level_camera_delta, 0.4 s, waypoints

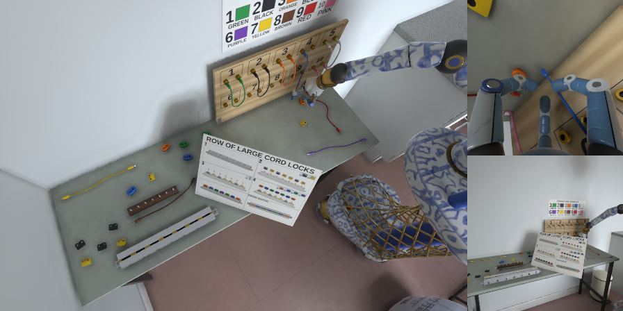R 353 936 747, -33 89 30, -63 -45 64, 25, tips 0 -21 132, 17 10 132, -18 10 132. Base. Camera 1016, 4 91 41, 100 -4 0

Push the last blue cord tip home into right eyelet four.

R481556519507500494501t500499500i500500500m500500500
